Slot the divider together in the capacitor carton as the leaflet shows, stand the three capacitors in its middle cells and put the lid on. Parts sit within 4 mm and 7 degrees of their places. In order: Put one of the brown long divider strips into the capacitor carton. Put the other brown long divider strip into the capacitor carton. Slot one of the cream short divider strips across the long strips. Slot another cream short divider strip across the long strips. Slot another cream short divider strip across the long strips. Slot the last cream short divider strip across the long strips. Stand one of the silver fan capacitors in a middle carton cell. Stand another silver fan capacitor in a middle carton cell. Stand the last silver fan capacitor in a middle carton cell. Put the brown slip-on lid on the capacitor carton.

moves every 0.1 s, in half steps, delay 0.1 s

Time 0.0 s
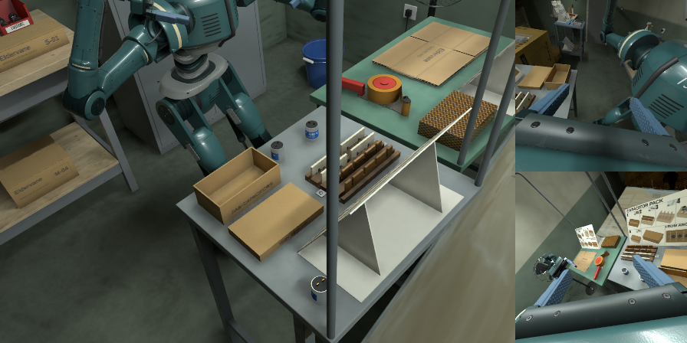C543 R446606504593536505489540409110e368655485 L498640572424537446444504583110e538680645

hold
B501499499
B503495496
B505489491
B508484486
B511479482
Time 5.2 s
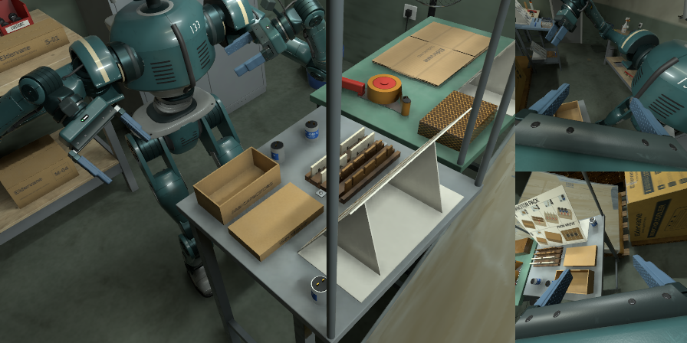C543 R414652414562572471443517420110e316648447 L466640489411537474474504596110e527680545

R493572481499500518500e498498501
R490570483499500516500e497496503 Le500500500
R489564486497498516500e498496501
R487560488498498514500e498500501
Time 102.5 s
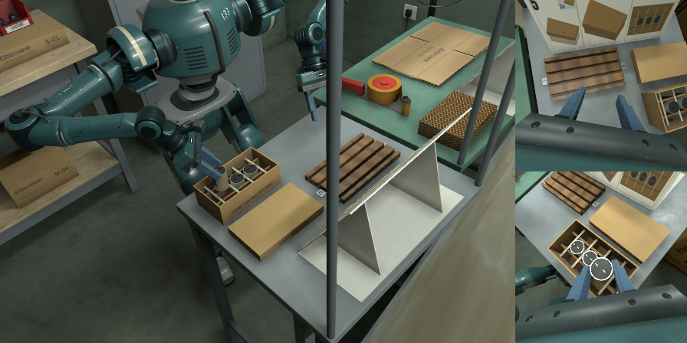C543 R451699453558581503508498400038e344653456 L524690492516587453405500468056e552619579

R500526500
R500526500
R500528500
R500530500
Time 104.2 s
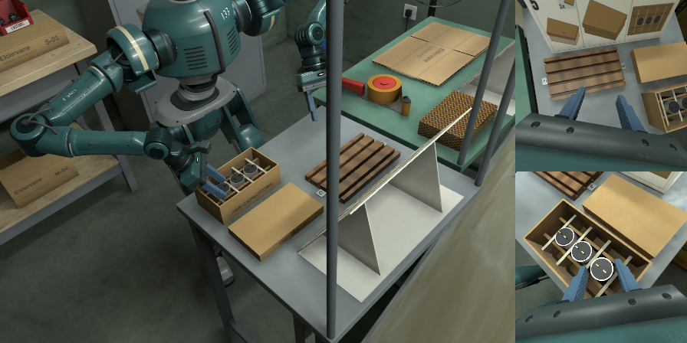C543 R451713453558582503508498400049e345657455 L524690492516587453405500468056e552619579

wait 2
R500478500 L490506478500496508494
R501456498502500501500 L478512454501494517500
R506444487506506502500 L464518429503490526500
R512446474512514503500 L457520412503486532500
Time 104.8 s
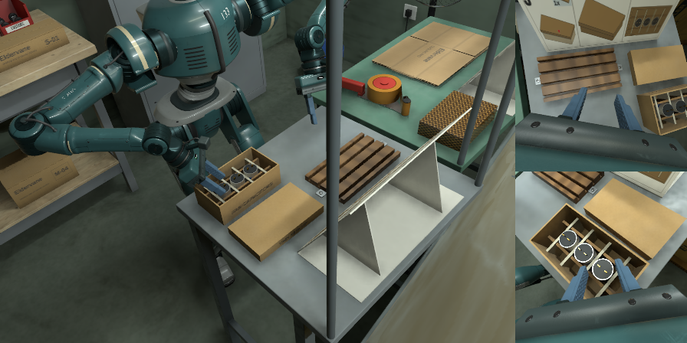C543 R451709453557582503508498400049e344656456 L522691487512588453406494466050e551620574

R517464463517522507500 L453522403503486534500e482530413
R519484456521526508500 L454522401502486536500e477534416
R520496454522526509500 L452520401502486536500
R520498452522526509500 L455524405500486535500
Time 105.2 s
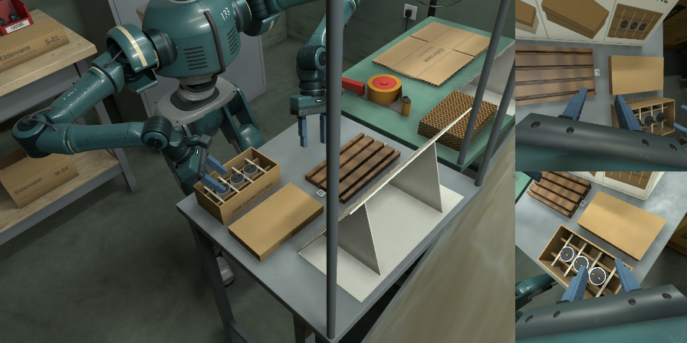C543 R454701446555584504493510401049e349656452 L512695468494590456414473456050e547626556

R522500452521528508500 L461540420500488529500
R522500454521528508500e537504482 L472558440500490521500
R520498454522528509500e541500481 L485560466500494513500
R520498454521528508500 L496552491
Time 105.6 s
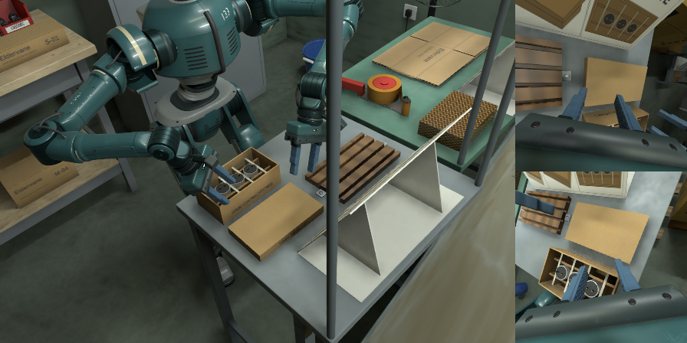C543 R458701436551586508473525407049e357658448 L503704451479588457426457449050e542638542

R522498454521526508500 L502534501
R522498454520526510500 L502516501
R520498454520528510500 L500504500
R519504456521528508500 L500502500
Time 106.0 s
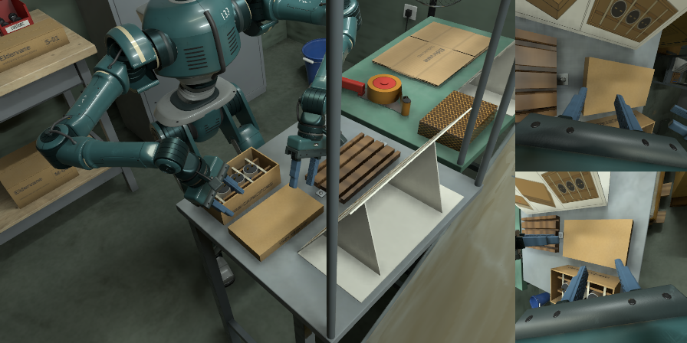C543 R462700426548587512454537419049e366659444 L503711449477587457427455448050e541642541

R517528463517522507500
R512552474511514505500
R506556487506508502500
R501544496
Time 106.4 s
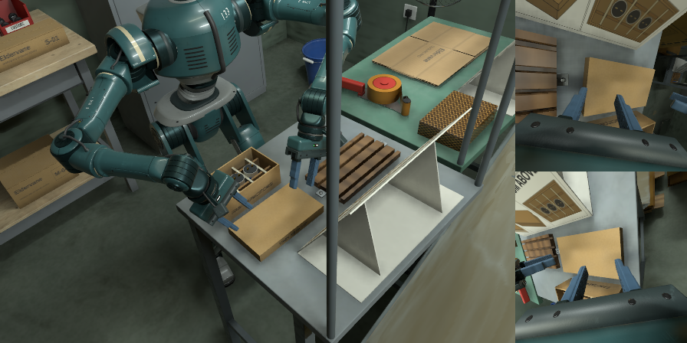C543 R465706418545588516440543433049e373662442 L503712449478587456427455448050e541643541

R500526500
R500514500
hold
hold
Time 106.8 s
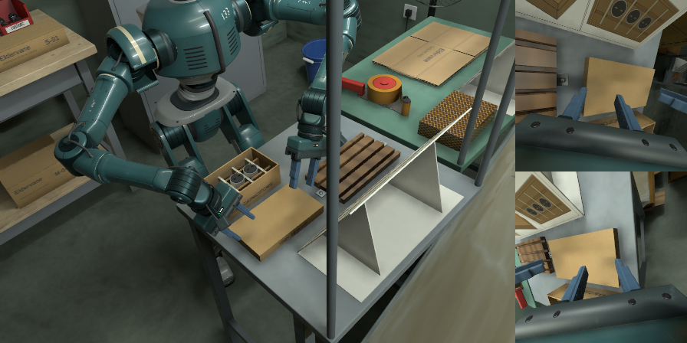C543 R466712418546588516439544434049e374664443 L503712449478587456427455448050e541643541

hold
R500512500 L500514500
R501526498 L498528499
R501536498 L498536499
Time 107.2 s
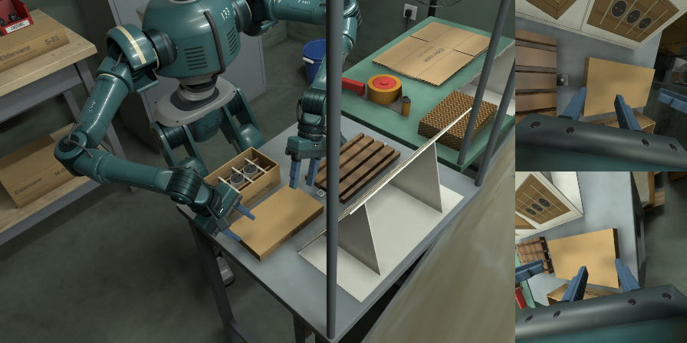C543 R466713418546588516439544434049e374664443 L503712449478587456427455448050e541643541

R502534501 L500532500
R503526503 L499526498
R505518504 L495520496
R505510504 L493510496
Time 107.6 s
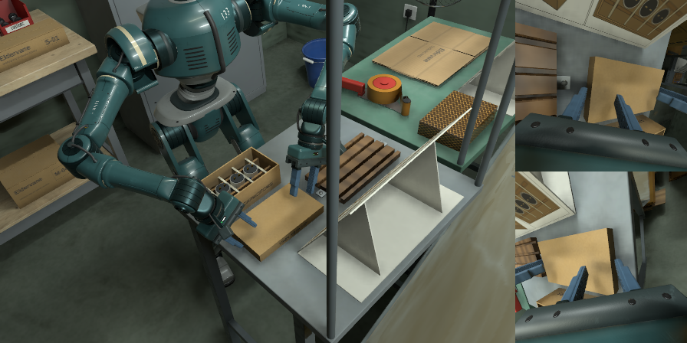C543 R466720418546588516439544434049e374667443 L503719449478587456427455448050e540647540

R505502506 L493502494
R507500506 L495500494498500499500
R505500506 L495500494
R505500504
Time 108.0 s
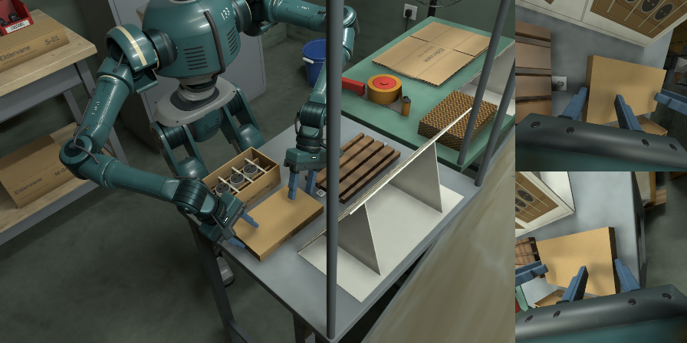C543 R467721419545588516439544434050e375668443 L502721448478587456427455448051e539648538

L495500496
hold
hold
R505480506 L495480496
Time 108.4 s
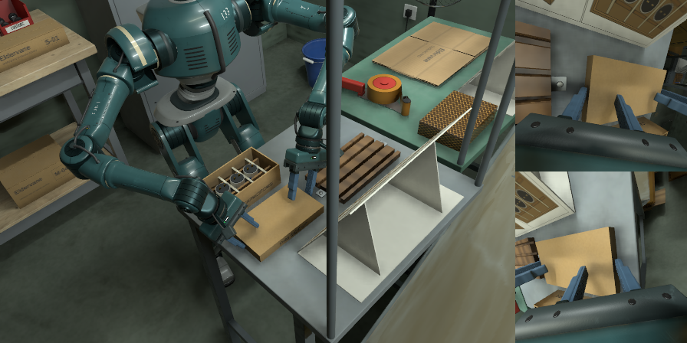C543 R467721419545588515438543434050e375667443 L502721448478587456427456448051e539647538

R505458506 L495458496
R503440503 L495438496
R503434505 L494434500
R502432507 L493432502
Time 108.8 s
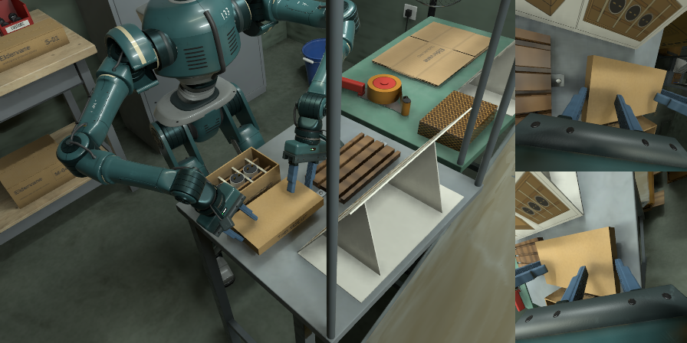C543 R467713419545588515438543434050e375665443 L501712448479587456427456448051e539644539

R496434513 L488434507
R484442527502498499500 L475440520501500502500e501454511
R472452540504498499500 L461448532e502450515
R460466551 L452464544501500502500e505462518
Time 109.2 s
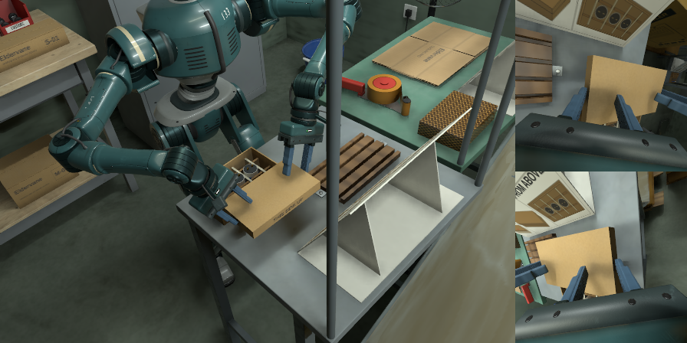C543 R464700422545588516438543434050e372660443 L499699451479588457427456447051e540635541

R456478558504496499500 L445478553501500502500
R450490563506496500500 L439488557503500503500
R448498564 L439492559503498503500
R448500564506498500500 L436496561
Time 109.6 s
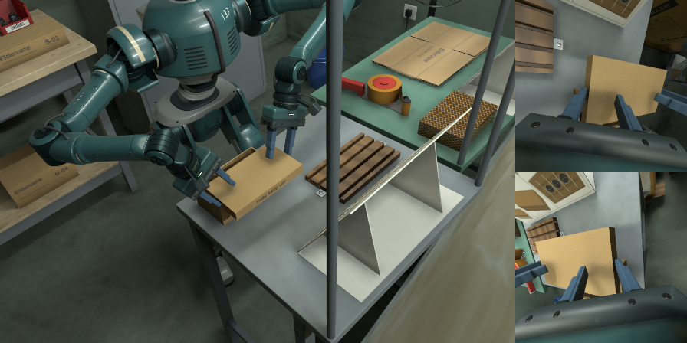C543 R454696433544588518439544434050e361657446 L488695463478588459428457446051e541628545

R450502565506496500500 L439500559501500502500
R459512555 L449510547503500503500
R469520541504498499500 L461518534
R484520525504498499500 L476520518e495496494
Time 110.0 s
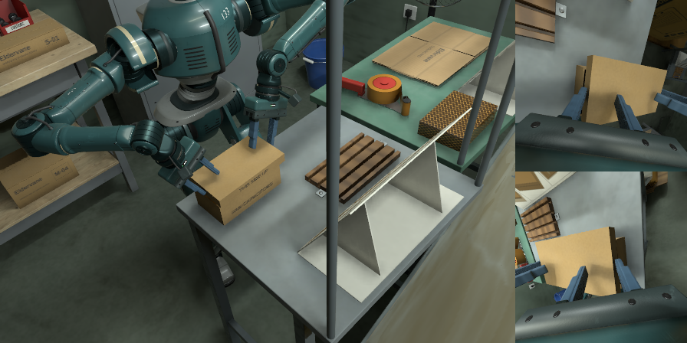C543 R444698444544588520439545434050e349655452 L477696474479589460429458444051e540623546

R497516512 L488516505
R504510507 L496508499
R505506506
hold
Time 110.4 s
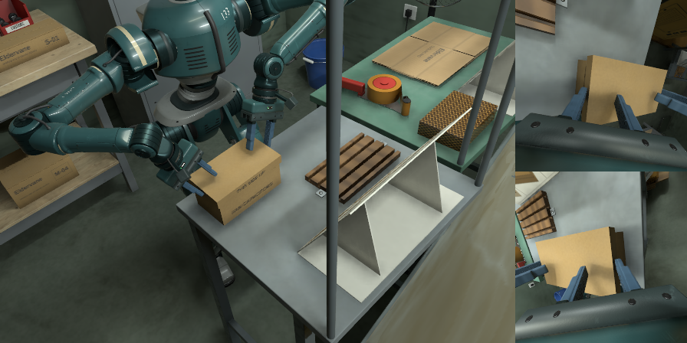C543 R443701446543588520439545435050e346654454 L476699476478589461429458444051e539623545

hold
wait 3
R503502505 L494504498
R503506505 L494506498
R503510505 L494510498
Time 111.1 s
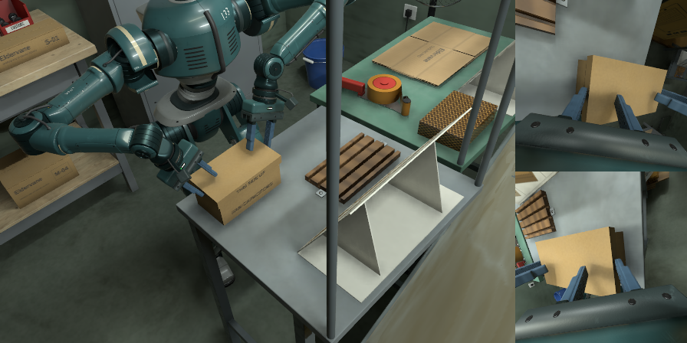C543 R443701446543588521439545435050e346654454 L476700476478589461429458444051e539623545

R502510507 L496510499
R503508511 L495506503
R504504514501500498500 L496504505498500501500
R505506512499500498500 L496506505494500500500
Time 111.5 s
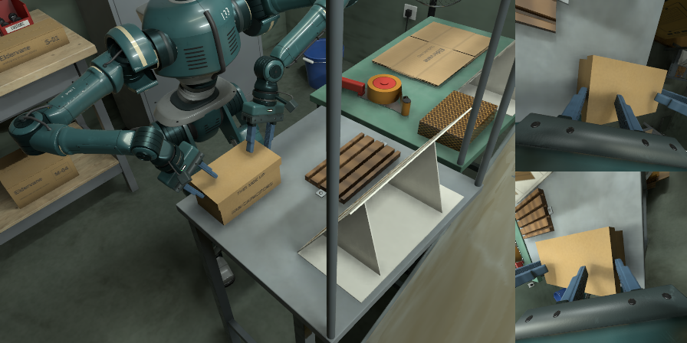C543 R443703447543588521439545435050e346655454 L476701477478589461429458443051e540624544

R504510507495498496500 L496512501492500500500
R503512505495498496500 L495516496492502500500
R503512503495500496500 L495518496492502500500
R503516505 L495518496
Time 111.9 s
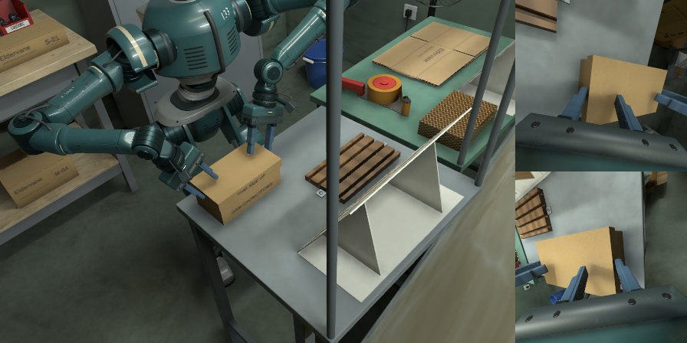C543 R443705447544588516440543432050e345655455 L476705477480588456428456446051e540626544

R503518505 L495516496
R503514505 L495512496
R503510505 L495510496
hold
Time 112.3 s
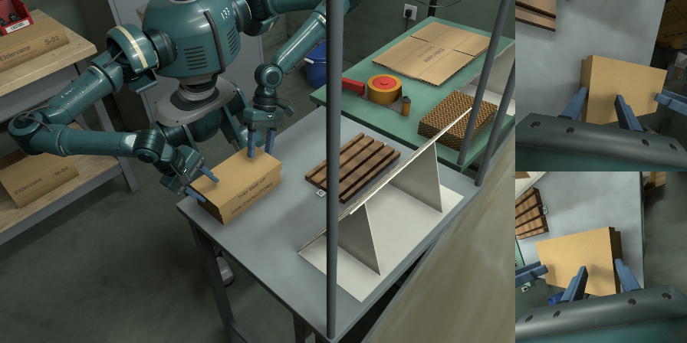C543 R442708447544588516440542432050e345655455 L476708477480588456428456446051e540628544

hold
R505500504
hold
L496500499
R500502500 L500502500
R497504497 L503504503
R495508496 L505508504e505502506
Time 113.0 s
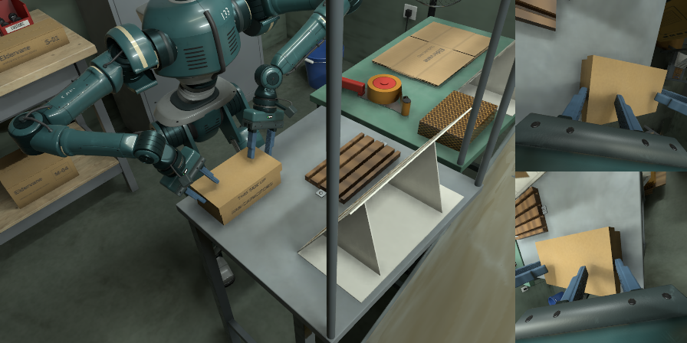C543 R442709447545588516440543432050e345655455 L476708477480587456428456446051e540628544

R495510496 L503512503e503502503
R496510499 L502510501e502504501
R500508500 L500508500e501506498
L500504500e504504501
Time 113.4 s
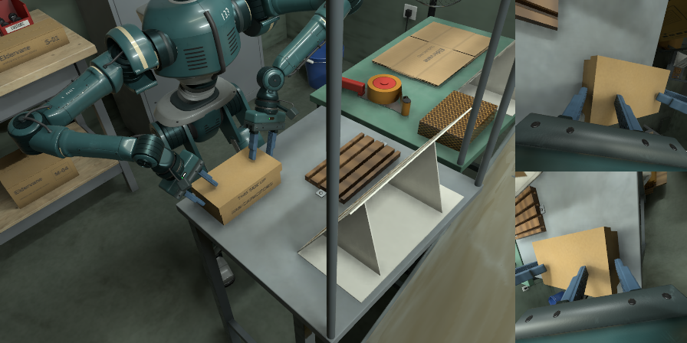C543 R441711446545588516440543432049e344655456 L476710478479587455428455446050e541629544

Le502502501
hold
hold
R495484496 L505484506
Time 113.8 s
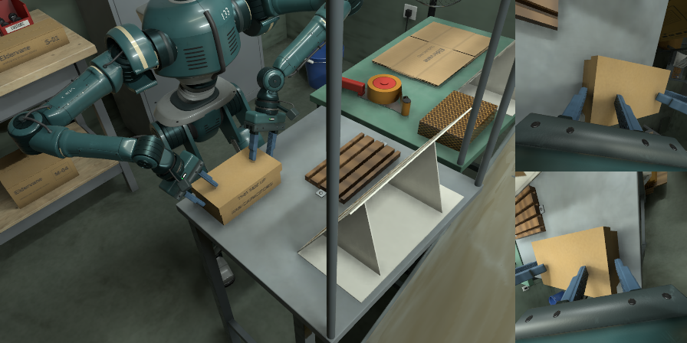C543 R442711446545588517440543432049e344655455 L476710478479587455428455447051e541630544

R490466491498500501500 L509464511500502500500
R482448491492498500500 L514446517500506494500e502452528
R475444493485494500540 L514440525498508485540
R469446493479492500540 L510444530498512477540
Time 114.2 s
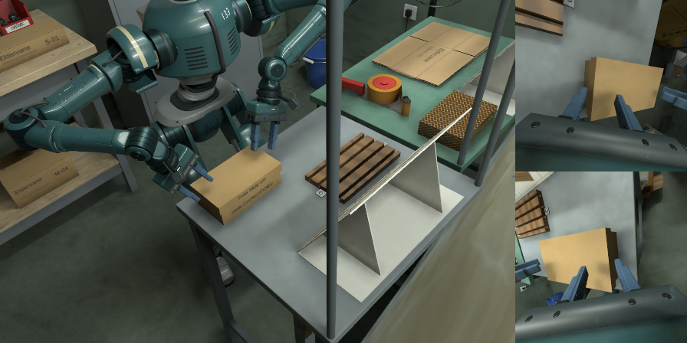C543 R439703445545588514441541430049e342653457 L479702481480587456426457449050e542625548

R468452495475490501540 L507454531498514472540
R470454497473488500540 L506458531498516472540
R469456499473488500540 L506458529498516472539
R468456497471488500533 L506456529498514472500e477446516
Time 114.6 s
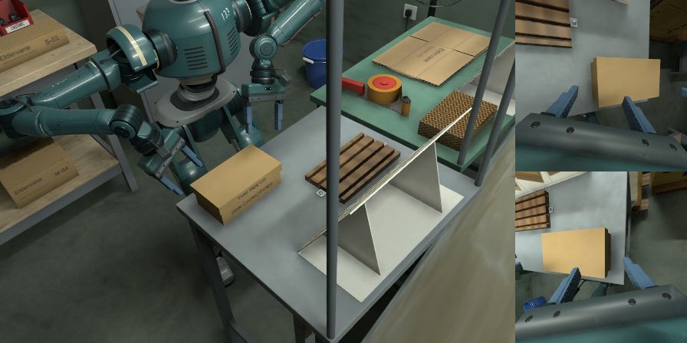C543 R432692444544590500447526419082e336648462 L480692487493589455414472458084e539613552

R468456497471488500500 L506458531498514472500e474446517
R469456499473488500500 L506458531498516472500
R471458500475490501500e473488536 L506458529500516473500
R478466498479492502500e477494529 L505464524498512477500
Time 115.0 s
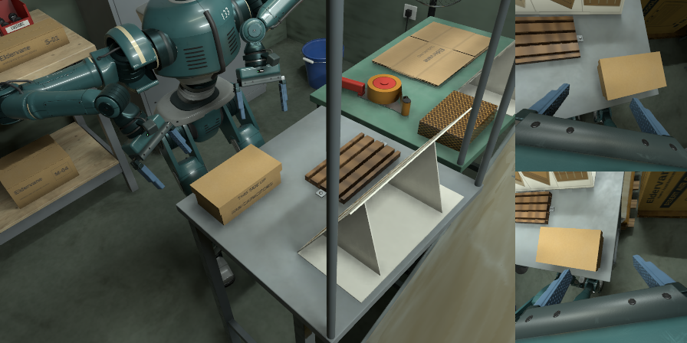C543 R425683444544589485454508412110e330643470 L481683494506588453406490469110e535603556

R482476497483494501500e485496523 L503476518499508483500
R490488499492496500500 L502488509500504492500
hold
hold
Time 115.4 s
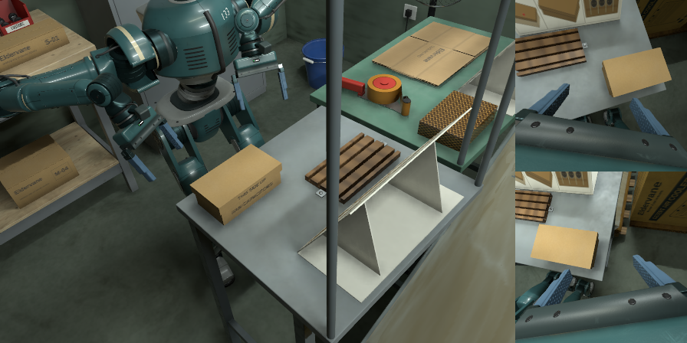C543 R422678444544587478458499409110e326641475 L482678497513587452404499474110e532597560

hold
hold
hold
hold
